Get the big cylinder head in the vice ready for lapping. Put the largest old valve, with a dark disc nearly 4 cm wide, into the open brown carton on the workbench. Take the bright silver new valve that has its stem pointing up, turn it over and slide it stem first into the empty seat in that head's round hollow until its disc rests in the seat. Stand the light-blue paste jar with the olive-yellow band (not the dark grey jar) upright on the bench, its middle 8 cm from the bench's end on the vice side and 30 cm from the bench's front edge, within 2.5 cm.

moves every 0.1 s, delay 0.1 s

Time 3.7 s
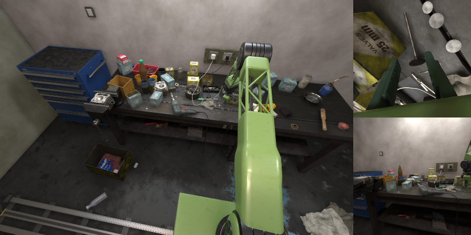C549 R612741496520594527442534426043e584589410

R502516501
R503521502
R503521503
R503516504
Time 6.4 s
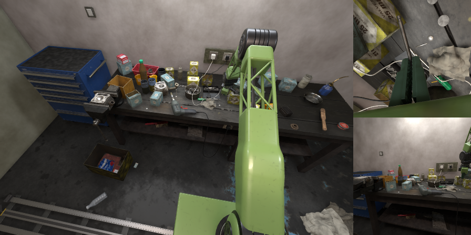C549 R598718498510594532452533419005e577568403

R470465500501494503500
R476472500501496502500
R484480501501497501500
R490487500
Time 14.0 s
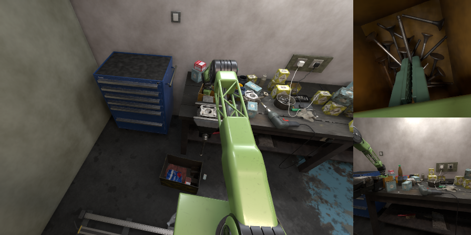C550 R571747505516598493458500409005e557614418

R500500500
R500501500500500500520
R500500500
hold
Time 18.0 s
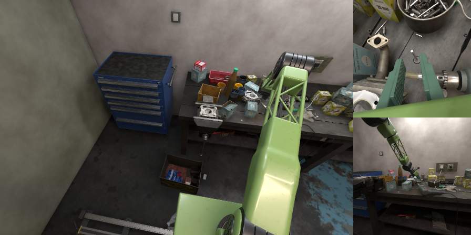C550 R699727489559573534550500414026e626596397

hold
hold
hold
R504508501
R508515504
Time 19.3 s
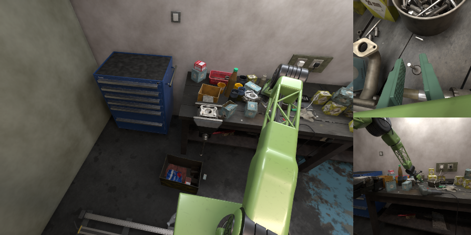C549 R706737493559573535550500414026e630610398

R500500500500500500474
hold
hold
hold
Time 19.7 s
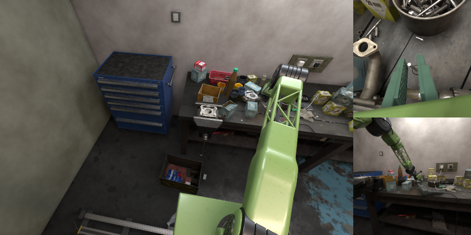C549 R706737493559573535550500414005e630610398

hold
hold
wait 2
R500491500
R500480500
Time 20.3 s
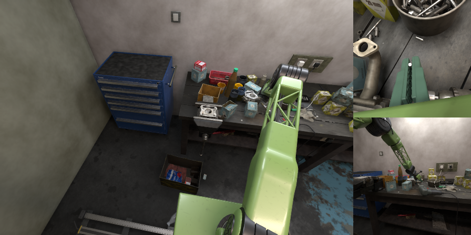C549 R706737493559573534550500414004e630609398

R497468499500500503500
R492463499500501506500
R483464498500502509500
R474470496500502511500
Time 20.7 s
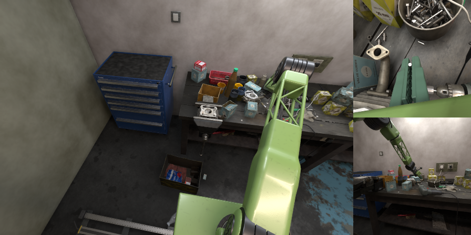C549 R703723493555576534549504413004e628594396

R470475496500502512500
R467481496500502513500
R465487495500502513500
R464491494500503513500
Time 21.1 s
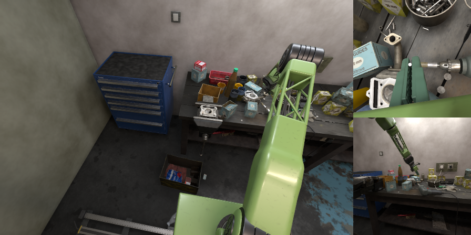C549 R690713491541585533545513412004e624581393

R464493495500503514500
R464496495499503514500
R464497495499503514500
R462498495499503515500
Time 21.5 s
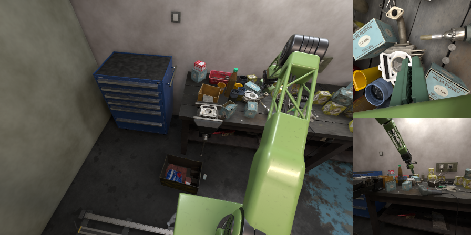C549 R674710489525591532538521410004e620573392

R459497494499503517500
R455497493498504519500
R449497493497505521500
R444496493497505523500
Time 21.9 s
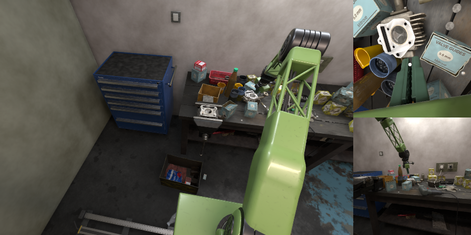C549 R655708487503596529526527407004e617568392

R442495492496505525500
R441493491495505525500
R441493492494505525500
R441493492494505525500
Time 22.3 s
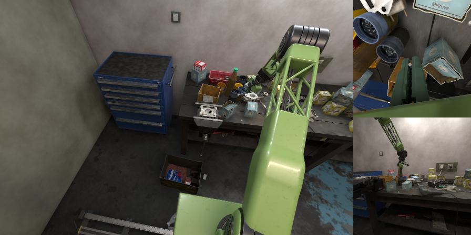C549 R630705483472593525508528404004e613566392

R441493491494505524500
R441493490493505523500
R440493491492504523500
R440496491492503522500
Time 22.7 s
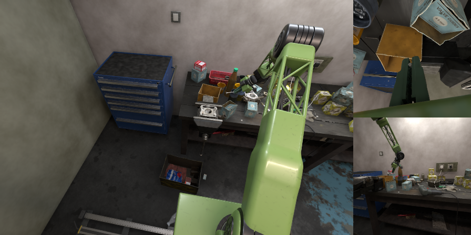C549 R607702480446582521494521402004e610567393

R441502491493503520500
R443508491493502518500
R454518492494501515500
R469526495495501512500
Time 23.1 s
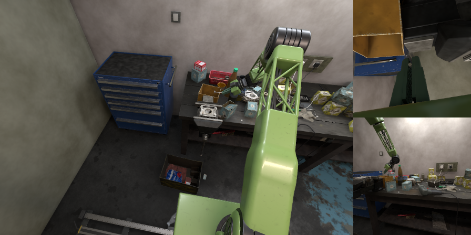C549 R579703477424563516485506401004e603574400

R483524496497501508500
R493518498498501505500
R498509499
hold
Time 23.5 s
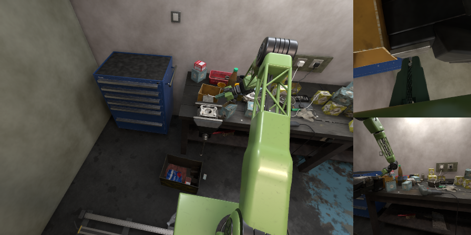C550 R572711475418555514483500401004e603582403

hold
hold
R500504500
R499507500
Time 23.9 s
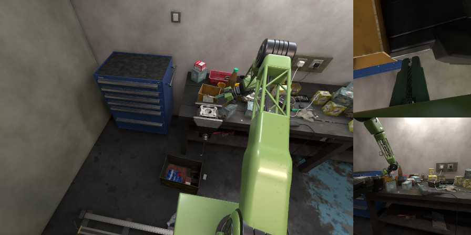C549 R572713475418555514483500401004e603584403

R499509500
R499509500
R500509500
R500508500
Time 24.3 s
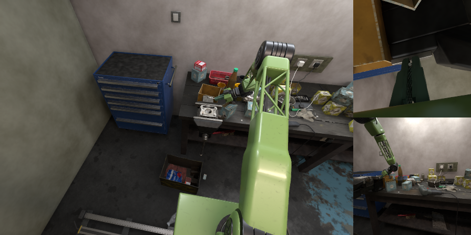C549 R572716475418555514483500401004e603587404

hold
hold
hold
R500500500500500500514
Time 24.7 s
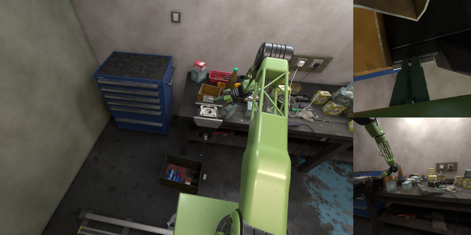C549 R572718475418555514483500401004e603588404

hold
hold
hold
hold
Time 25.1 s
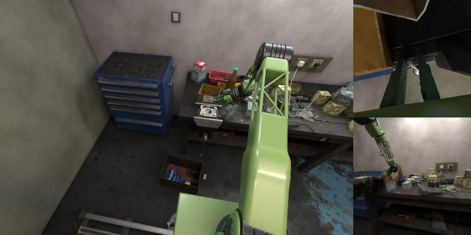C549 R572718475418555514483500401020e603588404

hold
R499492500500500499514
R498484500499500496500
R497485500498499487500
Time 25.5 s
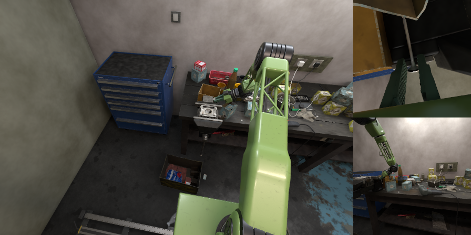C550 R572716475418556514483500401024e602584403

R496493501496499478500
R494498501495500472500
R494500500495500470500
R495500501496500472500
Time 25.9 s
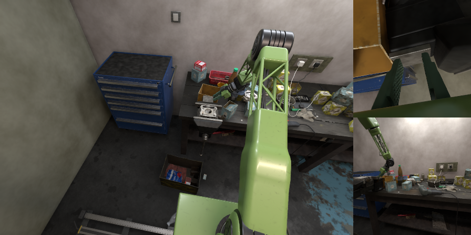C549 R570713476437577510483499401034e592572402

R497500501496500474500
R497500501496500476500
R497500501496500478500
R497500501496500479500
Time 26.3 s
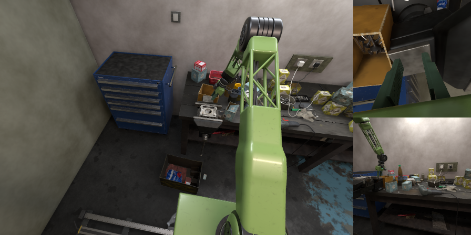C549 R568713476471596505483500401034e575562401

R497500500497500479500
R497499500497500479500
R497499501496500480500
R497499501496500479500
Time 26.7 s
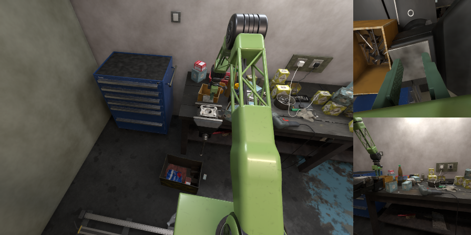C549 R567712476501600500483500401034e561560402

R498499500496500477500
R497498500496500475500
R496497501496499473500
R496496501495499470500
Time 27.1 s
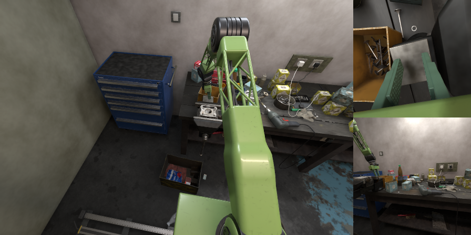C549 R565711476538592493483500401034e542566405

R496496501495500470500
R495496502496500473500
R496496501497500479500
R498497500498500485500
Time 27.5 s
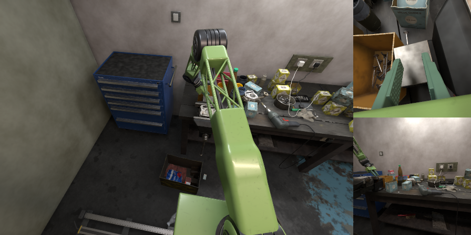C550 R563709477571570488484500401034e528579409

R500499500498500491500
hold
hold
hold
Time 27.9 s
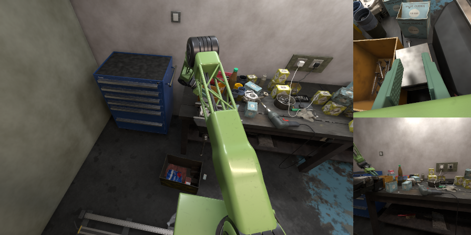C549 R563708477578562487483500401034e525583410

R500500500
hold
R500497500501500500495
R500490500501500501500
R504483501503500503500
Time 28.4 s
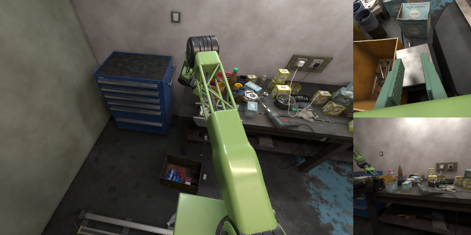C550 R563706477577562487484500401029e525580409

R516482503507499507500
R528487505511498511500
R537497507514497516500
R541506508513498520500
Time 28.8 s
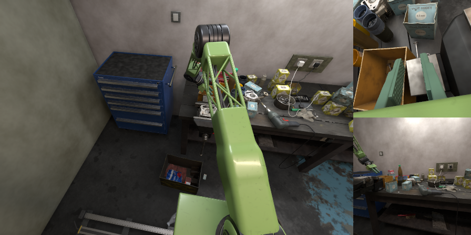C549 R574701479567575500485513402029e538566405

R542513506509500523500
R538517504504502524500
R531518502498503522500
R526518500494504519500
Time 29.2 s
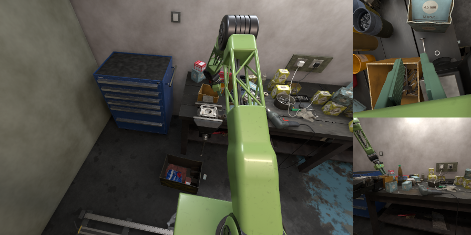C549 R590708481538592504478513403029e560562403

R523523498491504518500
R521529495487505519500
R515534494486504518500
R508534494488503514500
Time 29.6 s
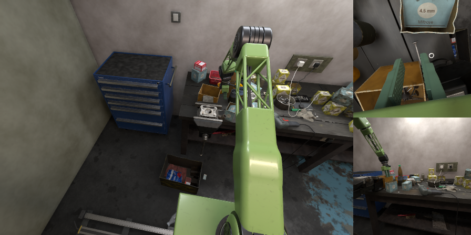C550 R599720479512598485471489405029e577577407

R503529494491502509500
R500523496
R500514498499501501500
R500505498
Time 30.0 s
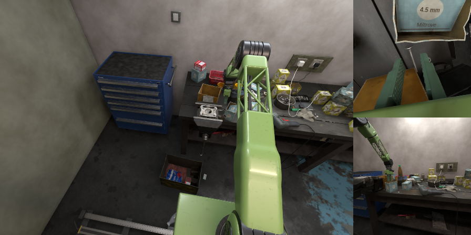C550 R600730477503597477470479407029e582588410

hold
hold
hold
R500508500
R500517499
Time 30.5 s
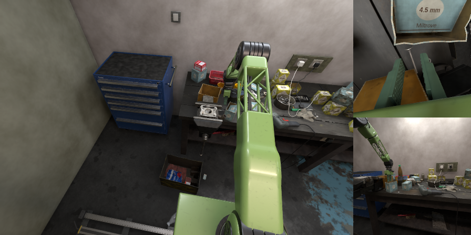C549 R600731477503597477470479407029e582589411

R500524497
R501526496
R501527497
R500526498500499500500
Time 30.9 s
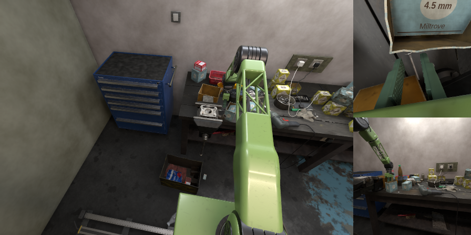C549 R600741476503597477470479407029e583597412

R500522497
R500517498
R500513498
R500511499
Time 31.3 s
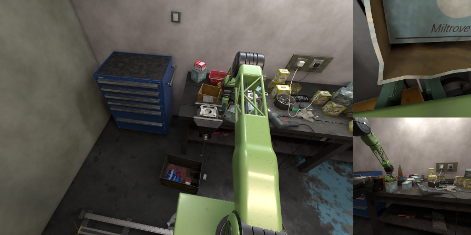C549 R600750475503597477470479407029e583603414

hold
R500501500
hold
hold
R500501499500500500471
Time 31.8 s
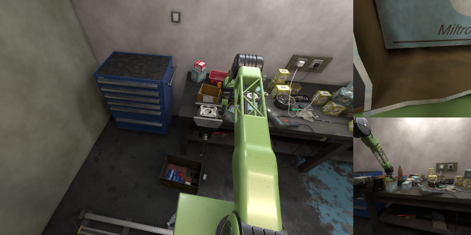C549 R600752475504597477470479407029e583604414

hold
hold
hold
hold
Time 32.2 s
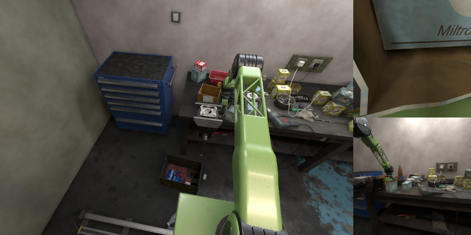C549 R600752475503597477470479407022e583604414

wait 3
R500492499
R500483498
R499471498
R499463498
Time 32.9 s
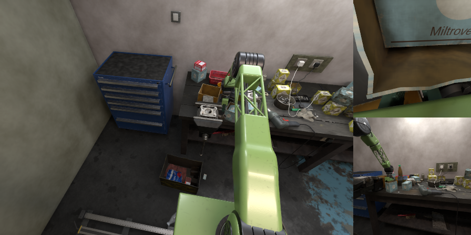C549 R600747474504597477470479407022e583598413

R499455498
R500451498
R499451498
R499451498499501500500
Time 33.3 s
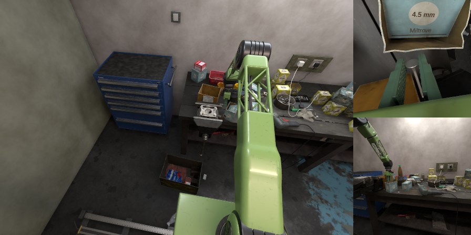C549 R600727473504597478470480407022e582581408

R497451497498503500500
R495453494497505501500
R492462491495509501500
R489471490493513500500
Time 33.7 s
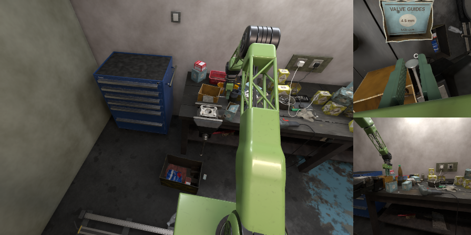C549 R598706471502597475465477409022e580567403

R487482490491514500500
R487490489491514501500
R488495489491515501500
R488495489492515500500
